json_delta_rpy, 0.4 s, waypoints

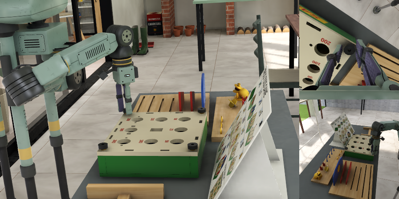R 471 -87 103, 0 0 -100, -52 86 0, 34. Base. Camera 876 -1640 611, -20 94 -29, 98 18 -7

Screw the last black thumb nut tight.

{"arm": {"position": {"x": 0.1, "y": 0.0, "z": 0.1}, "rotation": {"roll": 0.0, "pitch": -0.1, "yaw": -1.1}, "grip": 0.00}, "base": {"forward": -0.6, "left": 0.0, "turn_left": 0.0}}
